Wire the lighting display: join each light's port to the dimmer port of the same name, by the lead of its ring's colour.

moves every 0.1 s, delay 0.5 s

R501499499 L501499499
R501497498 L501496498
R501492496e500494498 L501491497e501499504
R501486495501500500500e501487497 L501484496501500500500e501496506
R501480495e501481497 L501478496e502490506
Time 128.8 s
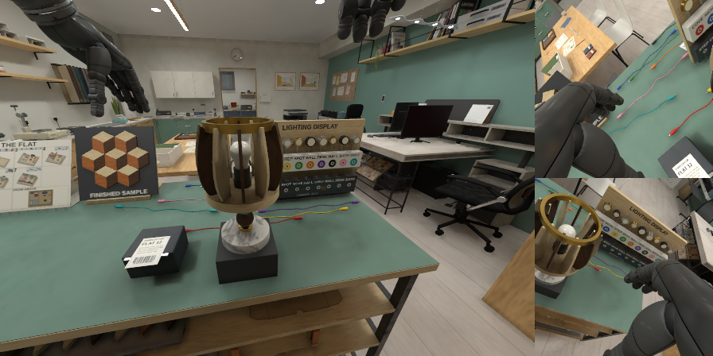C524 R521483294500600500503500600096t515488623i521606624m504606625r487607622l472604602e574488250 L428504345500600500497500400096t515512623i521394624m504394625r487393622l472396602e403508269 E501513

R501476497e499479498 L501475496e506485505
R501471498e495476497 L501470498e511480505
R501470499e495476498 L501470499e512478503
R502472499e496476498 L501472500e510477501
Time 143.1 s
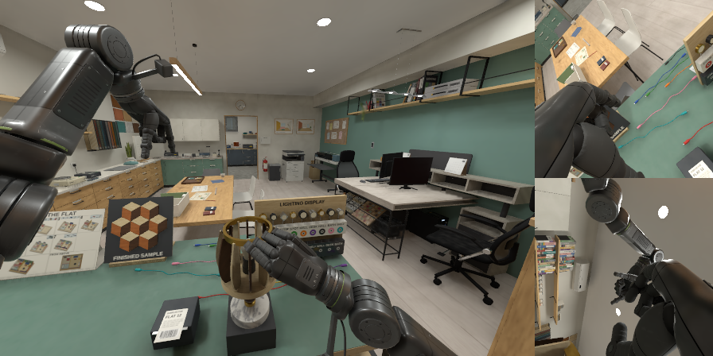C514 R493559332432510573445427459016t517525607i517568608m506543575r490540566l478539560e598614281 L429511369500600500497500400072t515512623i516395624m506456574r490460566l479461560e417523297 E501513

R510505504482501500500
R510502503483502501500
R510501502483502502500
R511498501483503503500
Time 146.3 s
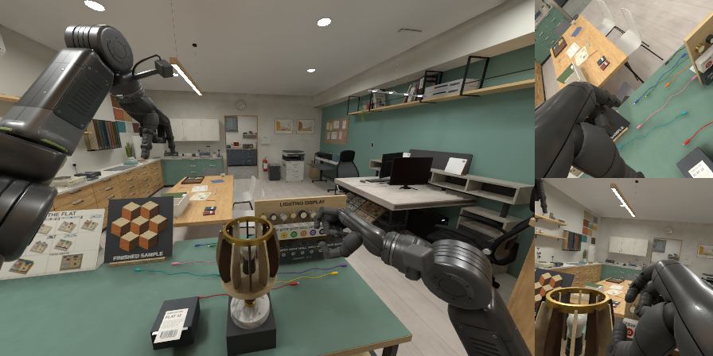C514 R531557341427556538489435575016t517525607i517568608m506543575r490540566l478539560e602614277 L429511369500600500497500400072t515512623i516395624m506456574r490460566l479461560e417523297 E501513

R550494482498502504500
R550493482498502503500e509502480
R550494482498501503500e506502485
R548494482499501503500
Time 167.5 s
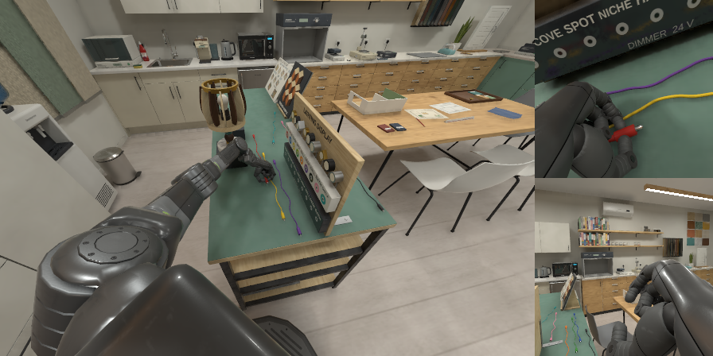C544 R623539262457549576544438565016t517525607i517568608m506543575r490540566l478539560e612603187 L498653403511596473407501464000t518464606i519443607m506457566r491460558l479460553e448591338 E535544

L500474490498494494500t502483490i504518489m500499498r500499498l500499498
L500469491498493493500t501487493i502514492
L499463491497492492500t501489494i503513493r500499499l500499499
L498458492497491491500r500498500e467493491
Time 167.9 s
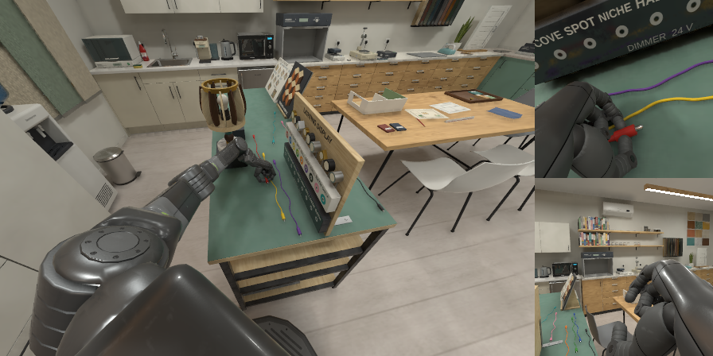C544 R623539262457549576544438565016t517525607i517568608m506543575r490540566l478539560e612603186 L499651401513595473407502462000t518464606i519443608m506456563r490459557l478459551e443592337 E535544

L497452492498490490500e465489490
L497447491498489489500
L497443492498489488500m500500501r500500501l500500501
L496442493499489487500t502486492i503514492
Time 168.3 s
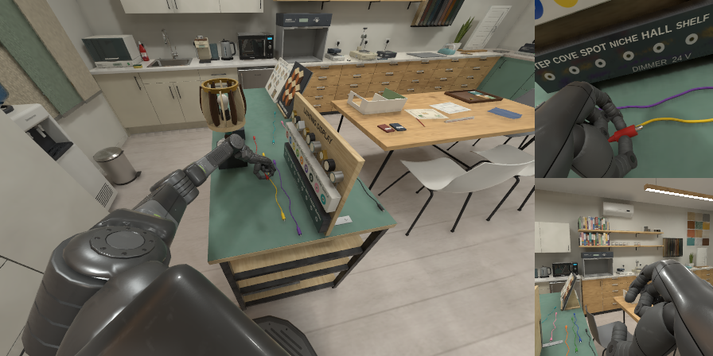C544 R623539262457549576544438565016t517525607i517568608m506543575r490540566l478539560e612603187 L499640398524593472412508454000t518464606i519443608m506455561r490458555l478458550e432593333 E535544

L495442494500489487500
L494442492500489488500
L495443490500490488500e471478488
L496443488501490488500t501488493i502513492e471473488
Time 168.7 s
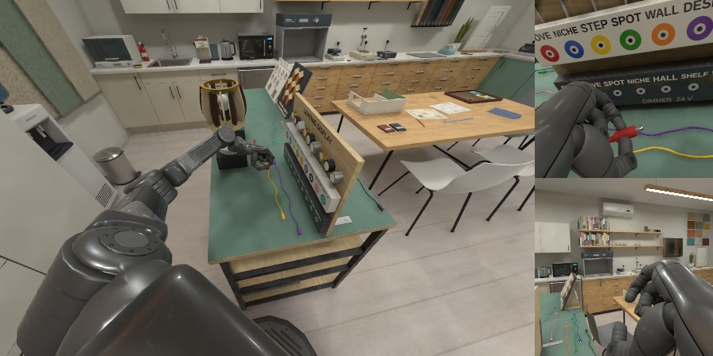C544 R623540262457549576544438565016t517525607i517568608m506543575r490540566l478539560e612603187 L499620395540588474421519441001t518465606i518443608m506455561r490456555l478458550e419589329 E535544

L496444486502490488500e470469485
L496446484502491489500i502513492e472464485
L497456485502493491500t502487493
L498467488501495493500
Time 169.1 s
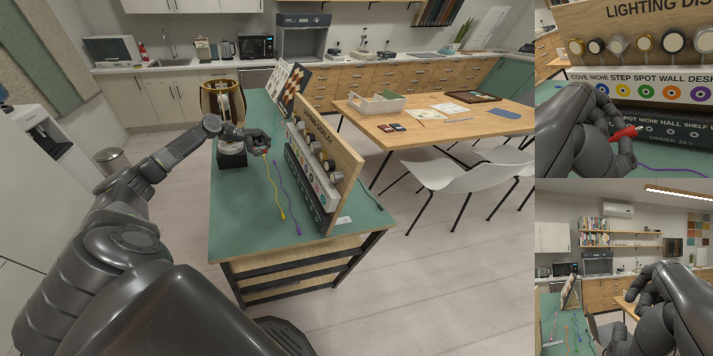C544 R623540262457549576544438565016t517525607i517568608m506543575r490540566l478539560e612603187 L498598392558580482435531430001t518465606i518443608m506455562r490457556l478458551e407582325 E535544

L499474490501495495500e487473490
L500476491502496495500e490483491
L500472487502496494500e493508490
L496465482503495493500e497532489
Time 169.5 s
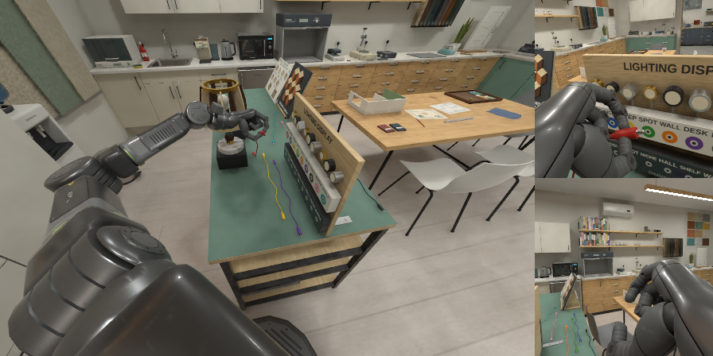C544 R623539262457549576544438565016t517525607i517568608m506543575r490540566l478539560e612603187 L496577387570571492449541424001t517465606i519444608m506455562r490457556l478458551e396568319 E535544

L492458480504493492500e497537487
L490459480505492491500e498529488
L491463480504493492500e499522490
L492467481504494493500i502512493
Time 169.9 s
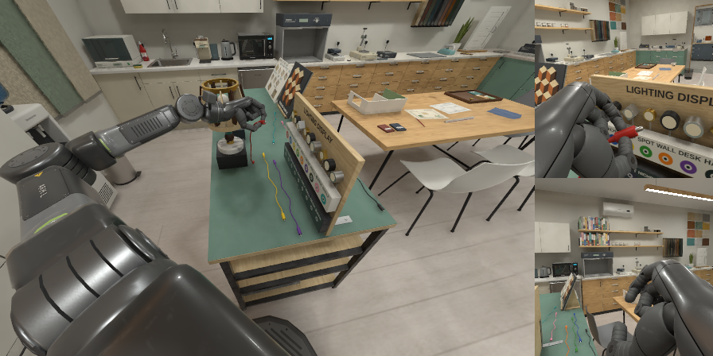C544 R623539262457549576544438565016t517525607i517568608m506543575r490540566l478539560e612602187 L496566383576565497457546422001t518465606i519444608m506455562r490457556l478458551e392561316 E535544

L493472484504495494500
L494478486503496495500t502487493
L494483489502497497500
L495488491502498498500
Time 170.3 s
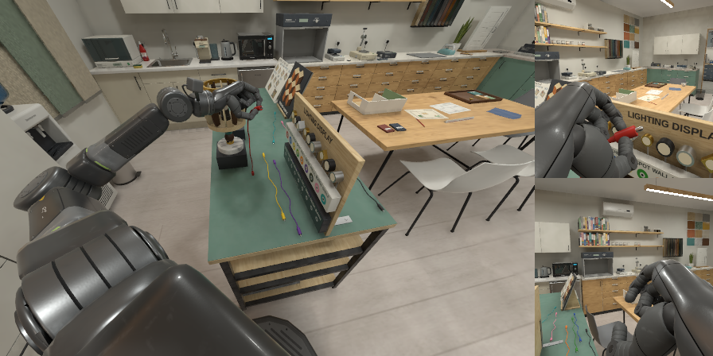C544 R623539262457549576544438565016t517525607i517568608m506543575r490540566l478539560e612603187 L493551376582556509471555422001t518465606i519444608m506455562r490457556l478458551e391574311 E535544

L495493494t504487493i496512493
L498497496501499499500
hold
hold
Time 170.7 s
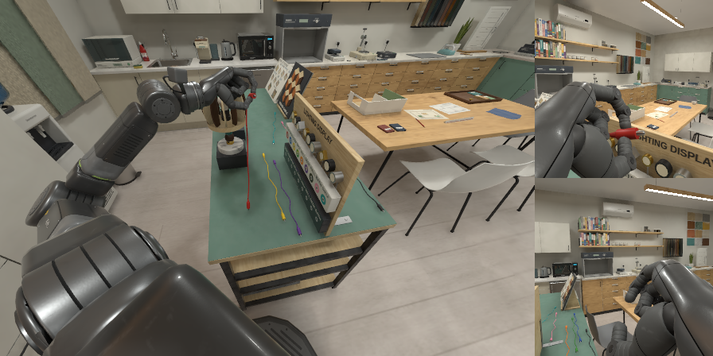C544 R623540262457549576544438565016t517525607i517568608m506543575r490540566l478539560e612603187 L490542370585550516479560423000t517465606i525445608m506455562r490457556l478458551e392580309 E535544

hold
hold
hold
L502500501
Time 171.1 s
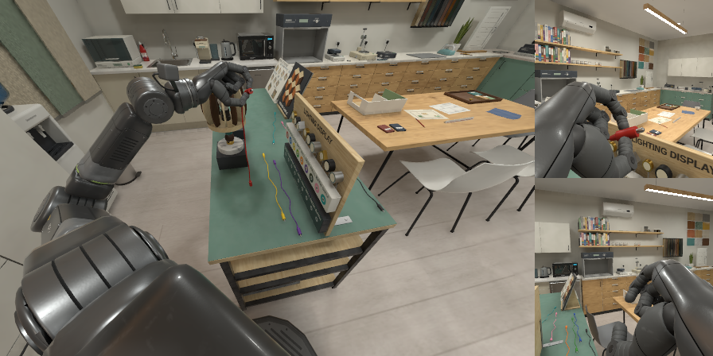C544 R623540262457549576544438565016t517525607i517568608m506543575r490540566l478539560e612603187 L489540368585549519482562423001t518465606i521444608m506455562r490457556l478458551e392582309 E535544

hold
hold
hold
hold
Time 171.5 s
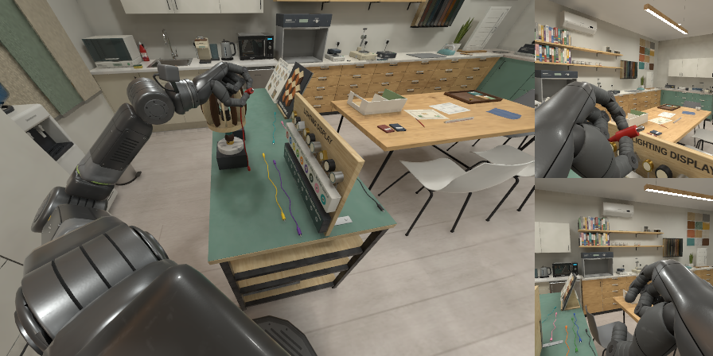C544 R623540262457549576544438565016t517525607i517568608m506543575r490540566l478539560e612603187 L489540368585549518481561423001t519465606i521444608m506455562r490457556l478458551e392582309 E535544

hold
hold
L502509508
L504519518
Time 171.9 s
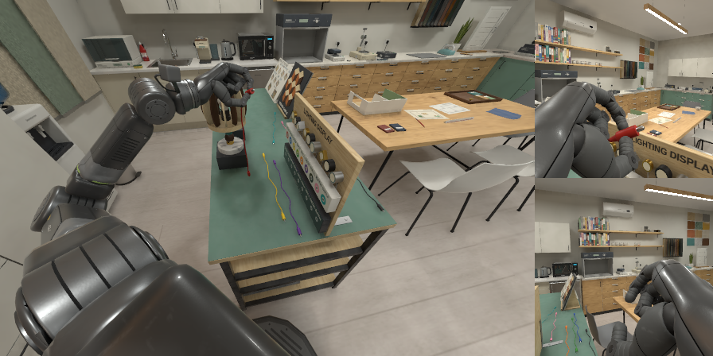C544 R623540262457549576544438565016t517525607i517568608m506543575r490540566l478539560e612603187 L489540369585549518481561423001t519465606i521444608m506455562r490457556l478458551e392581309 E535544

L507530529t503486493
L510535536
L513536541e499478511
L515534541499500500500t503484491i501515490
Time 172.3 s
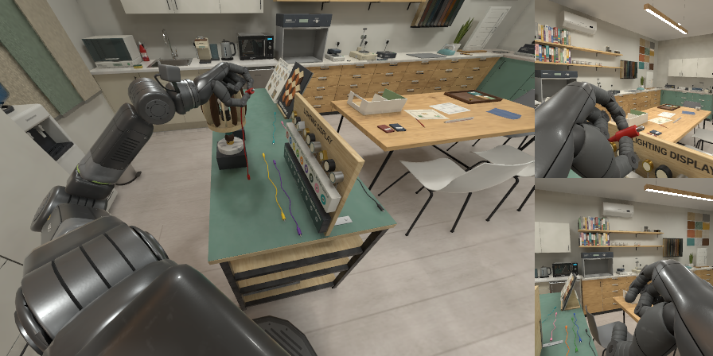C544 R623540262457549576544438565016t517525607i517568608m506543575r490540566l478539560e612603187 L490541369585549518481561423001t519465606i521444608m506455562r490457556l478458551e392582309 E535544

L513527535498498501500t503482489i502517488
L509518527496496503500t503479487i502519486
L506513522495495504500t503477485i505521485e509491514
L506513521494494504500t502476484i505522483e518521515
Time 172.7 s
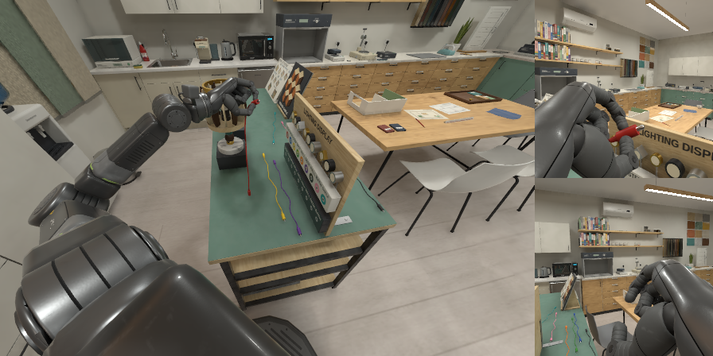C544 R623539262457549576544438565016t517525607i517568608m506543575r490540566l478539560e612603187 L493554382585549518481561423001t519465606i521444609m506455562r490457556l478458551e392578311 E535544

L510519526491493505500e528540519
L513525532488491507500t501481488i504519487m500500499r499500499l501500499
L512530535486490509500t500485492i503515491m500499498r499499498l500500499
L510532534485489509500t500486492m500500499
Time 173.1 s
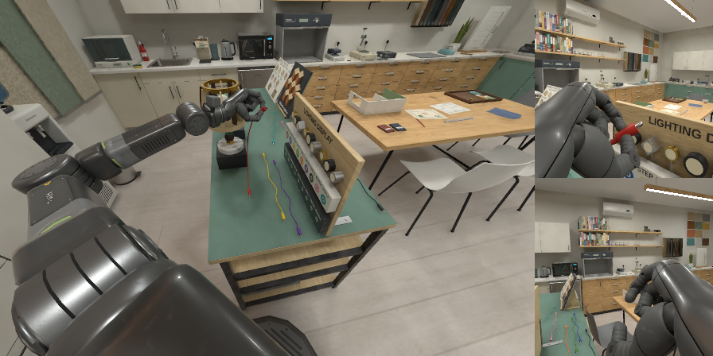C544 R623539262457549576544438565016t517525607i517568608m506543575r490540566l478539560e612603187 L497563394583552519482557420000t521464606i519444608m506455562r490457556l478458551e393566317 E535544

L506535533485489509500t500483490i503517489r500500499
L503538530485489509500t501481488i505519486m500501501r500501501l501500501
L500540527485490508500t501478486i505521484m500500501
L500542524485490508500t501476484i505523482
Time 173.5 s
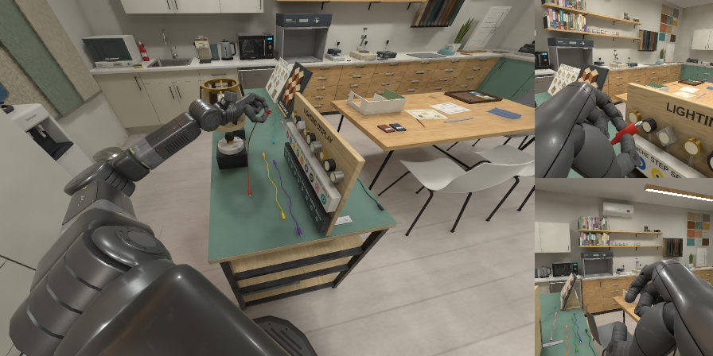C544 R623539262457549576544438565016t517525607i517568608m506543575r490540566l478539560e612603187 L501572405576562519487543411000t521464606i519444608m506455561r490456555l478458550e406580325 E535544

L502545521484491508500t501475483i506524481m500500501
L506547516484491508500
L509548509483491507500
L513549503483491506500
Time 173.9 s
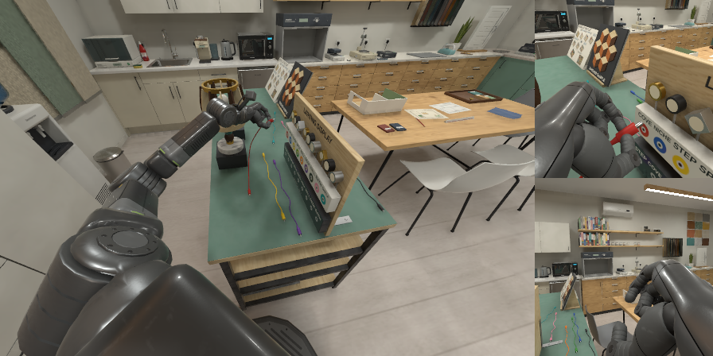C544 R623539262457549576544438565016t517525607i517568608m506543575r490540566l478539560e612603187 L502588417566574514496523403000t521464606i518444608m506455562r490457555l478458550e419585332 E535544

L515548499483492506500
L517549496483493506500t501477484i506523482
L518549496487495504500t501481488i505519486
L519550496491496503500t500482489
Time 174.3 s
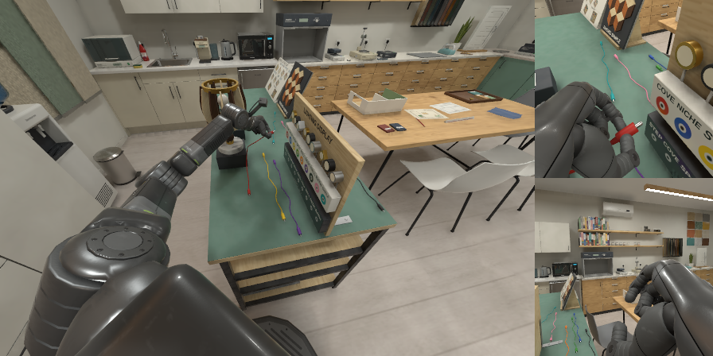C544 R623539262457549576544438565016t517525607i517568608m506543575r490540566l478539560e612603187 L504607424557582504507500400000t521464606i518444608m506455562r490457556l478458551e431587336 E535544

L515541498t500484491i504517489m500500499
L510529499t499487493i503514491r500499499
L504514500t500485491i504516489
L501505500t499489494i503513492
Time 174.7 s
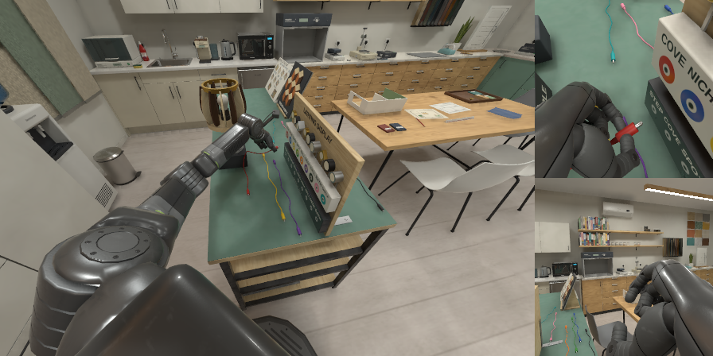C544 R623539262457549576544438565016t517525607i517568608m506543575r490540566l478539560e612603187 L510627423551585490517479404000t521464606i518444608m506455563r490457556l478458551e445590338 E535544

hold
Lm500500501
Lt500488494r500501500
hold
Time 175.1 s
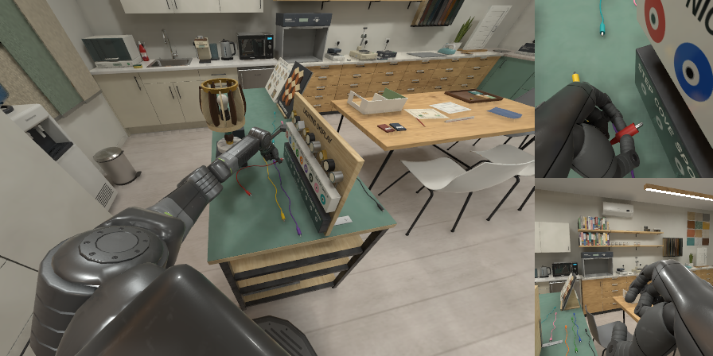C544 R623539262457549576544438565016t517525607i517568608m506543575r490540566l478539560e612603187 L515640422550586488519476405000t520464606i518444609m506455562r490456555l478458551e452593337 E535544

hold
L498498499
hold
L498498499
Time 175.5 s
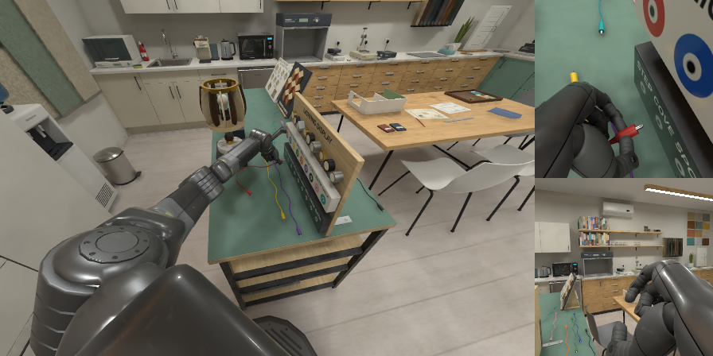C544 R623539262457549576544438565016t517525607i517568608m506543575r490540566l478539560e612603187 L515640422550586488519476405000t519465606i518444609m506455562r490456555l478458551e452593337 E535544

hold
hold
L499499499
hold
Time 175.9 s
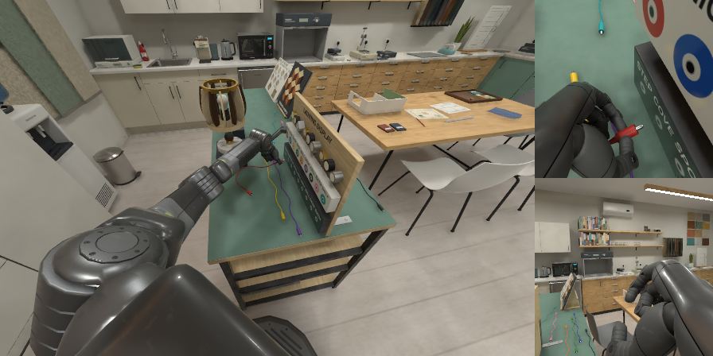C544 R623539262457549576544438565016t517525607i517568608m506543575r490540566l478539560e612603187 L515640422550586488519476405000t519465606i518444609m506455563r490457556l478458551e452593337 E535544

L500500499
L503501499499501500500
L506502499
L508501499500501501500
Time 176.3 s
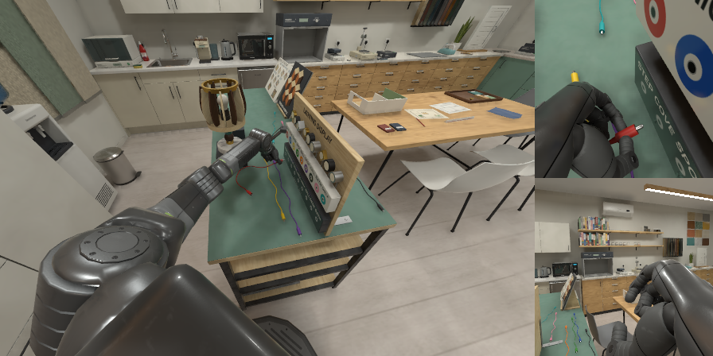C544 R623539262457549576544438565016t517525607i517568608m506543575r490540566l478539560e612603187 L515640422550586488519476405000t519465606i518444609m506455563r490457556l478458551e452593337 E535544

L508500500
L507497501
L506497501
L506497501
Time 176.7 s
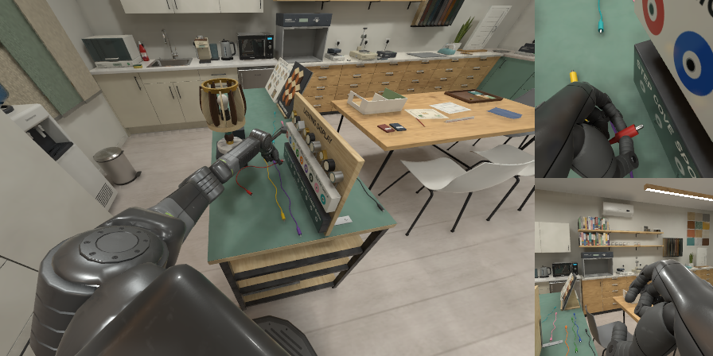C544 R623539262457549576544438565016t517525607i517568608m506543575r490540566l478539560e612603187 L516640422550586487518475405000t519465606i518444609m506455563r490457556l478458551e454593338 E535544

L504497501
L502494502
L502493501
L503495500t501487493i503514490
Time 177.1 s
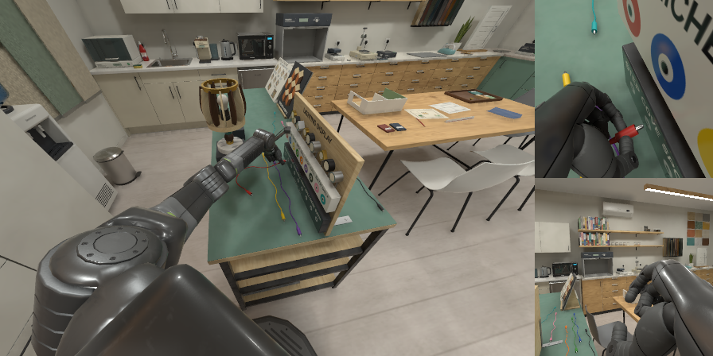C544 R623539262457549576544438565016t517525607i517568608m506543575r490540566l478539560e612603187 L519640422549586487518476405000t519465606i518444609m506455563r490457556l478458551e456592338 E535544

L504497499t502484491i504517488
L505497499500499499500t502481489i504519486
L505497499t503479487i505521484
L505497499t503477485i505522482
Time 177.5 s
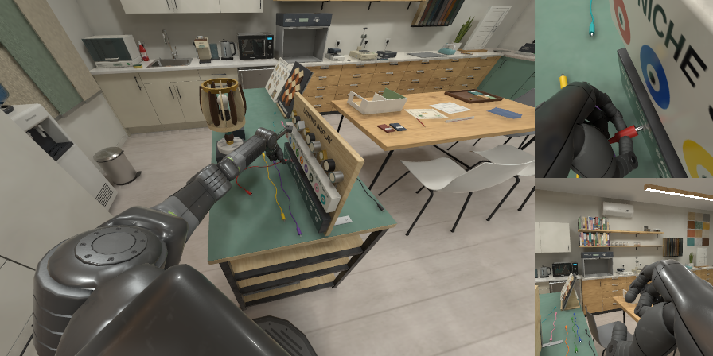C544 R623539262457549576544438565016t517525607i517568608m506543575r490540566l478539560e612603187 L520639423549586487518476405001t518465606i518444609m506455563r490457556l478458551e458591338 E535544

Lt504475483i506524480
hold
hold
L509496498500499500500
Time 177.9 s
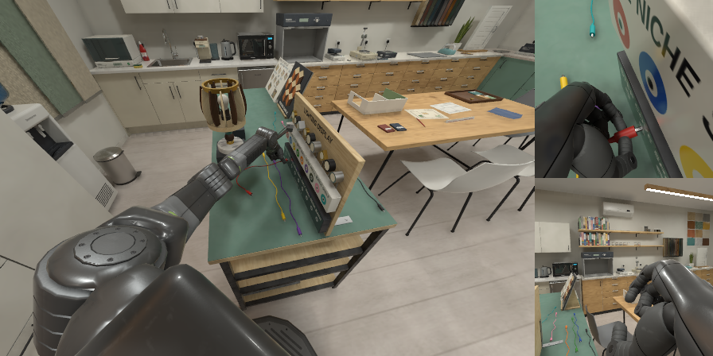C544 R623539262457549576544438565016t517525607i517568608m506543575r490540566l478539560e612603187 L521639423549586488519475405000t517465606i519444608m506455563r490457556l478458551e459591338 E535544

L513495497500498500500
L516495496
L518494496501499499500e507496501
L517494496e506496501
L517493497501500499500
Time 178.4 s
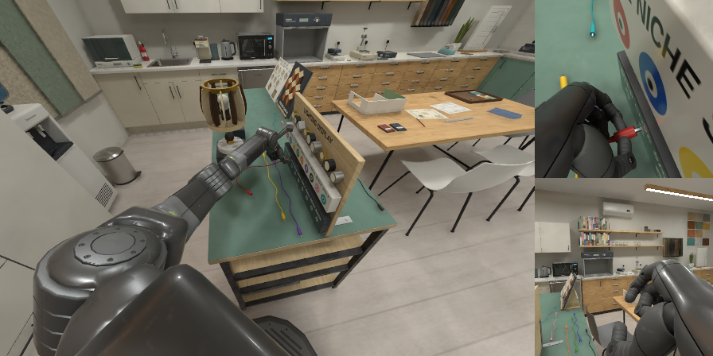C544 R623539262457549576544438565016t517525607i517568608m506543575r490540566l478539560e612603187 L521639423549586488519475405000t517464606i518444608m506455563r490457556l478458551e460591338 E535544

L517494497
hold
hold
hold
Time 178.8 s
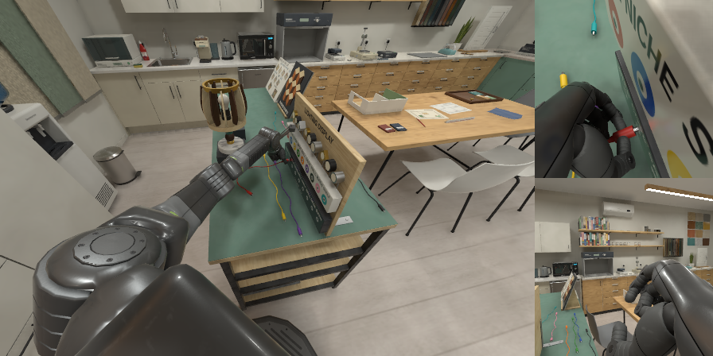C544 R623539262457549576544438565016t517525607i517568608m506543575r490540566l478539560e613603186 L523639423549587489523475406000t516463606i518443608m506455563r490457556l478458551e461590338 E535544

L516493497
L517491497
hold
L517491497
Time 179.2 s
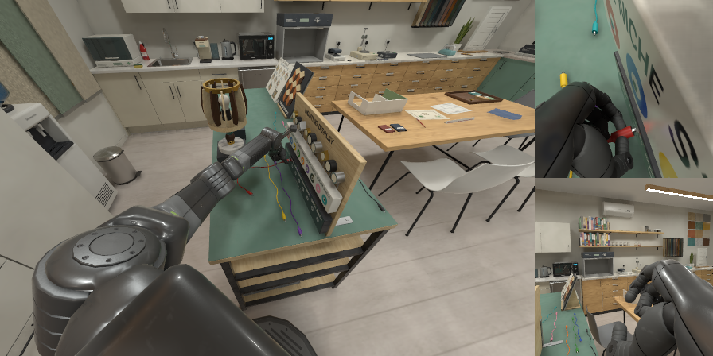C544 R624539262457549576544438565016t517525607i517568608m506543575r490540566l478539560e613603186 L524639423549587489524475406000t514463605i518443608m506455563r490457556l478458551e462590338 E535544

hold
hold
L517491496
hold
L517490497
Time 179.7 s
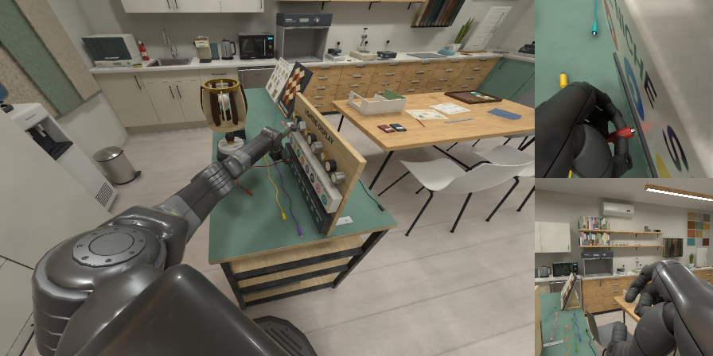C544 R624539262457549576544438565016t517525607i517568608m506543575r490540566l478539560e613603186 L524639423549587489524475406000t513463605i518443608m506455563r490457556l478458551e463590338 E535544

L514492497501501499500
hold
hold
L505494498501503498500
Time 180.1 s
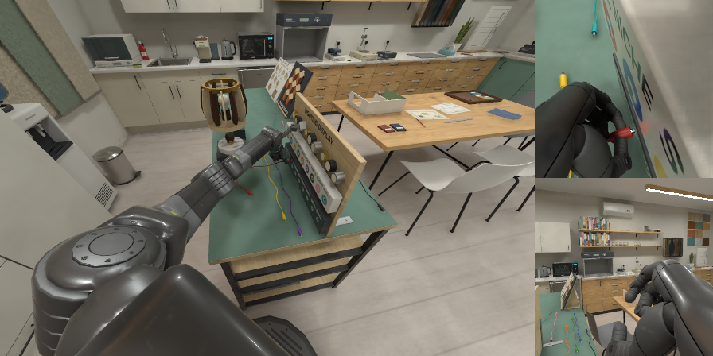C544 R624539262457549576544438565016t517525607i517568608m506543575r490540566l478539560e613603186 L525638423549587489524475406000t514462605i518442609m506455563r490457556l478458551e463590338 E535544

L497496500501505498500
L495497500
hold
hold
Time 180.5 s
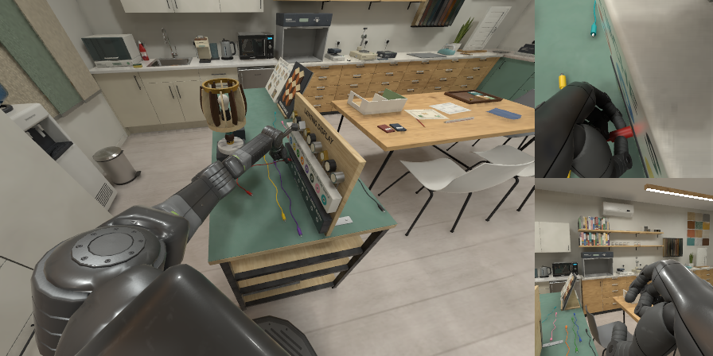C544 R624539262457549576544438565016t517525607i517568608m506543575r490540566l478539560e613603186 L525638423548587490525475406000t513462605i518442609m506455563r490457556l478458551e463589339 E535544

L499496500
hold
hold
L499498499 B500500500
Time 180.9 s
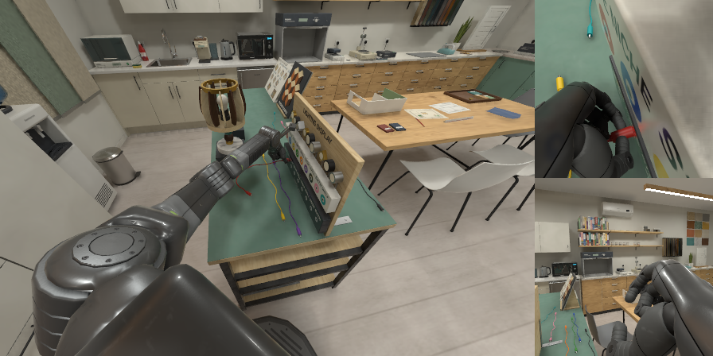C544 R623540262457549576544438565016t517525607i517568608m506543575r490540566l478539560e612603186 L522638423549586488520475405000t515463606i518442609m506455563r490457556l478458551e460590339 E535544

hold
hold
L499498499500500500500
L499499499t505477482i506526480
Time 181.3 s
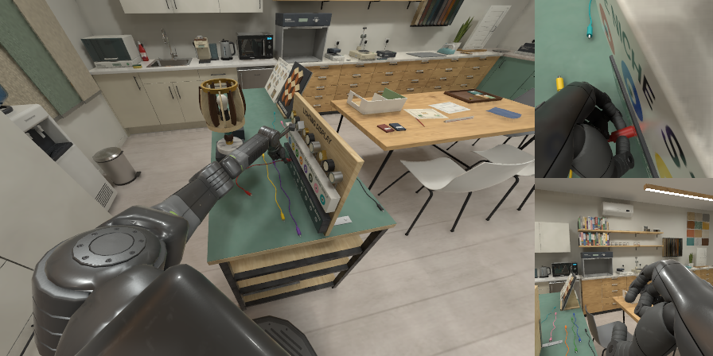C544 R623540262457549576544438565016t517525607i517568608m506543575r490540566l478539560e611603186 L522638423549586488520475405000t515463606i518442609m506455563r490457556l478458551e460590339 E535544

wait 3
L499498499t503483488i504520487
L498497500t501495497i501507497
L497496500t500501500i500499500
Lt500501500
Lt500502499i500498499
Li500498499
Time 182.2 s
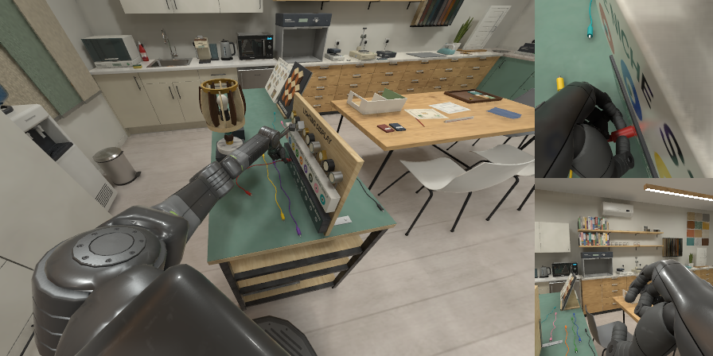C544 R623540262457549576544438565016t517525607i517568608m506543575r490540566l478539560e612603186 L523638423549586488520475405000t515463606i518442609m506455563r490457556l478458551e460590339 E535544

Lt500506500i499494499m500501502r500501502l500501501
Lt501509502i499491499m500501506r500502504l500501503
Li499493499l500501504
Lt502504501m500500506r500501506l501502506
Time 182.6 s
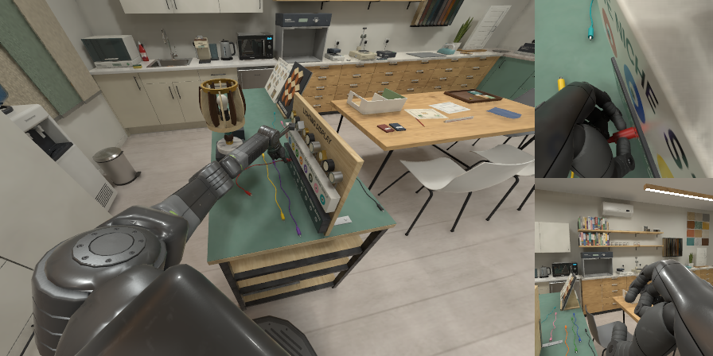C544 R623540262457549576544438565016t517525607i517568608m506543575r490540566l478539560e612603187 L522638424549586488520476405002t515465606i518441609m506455563r490457556l478458551e460590339 E535544

L499498499m500500506r500501505
Lr500500504l500500503
Lm500500504r500500502l500500502
Lr500500502
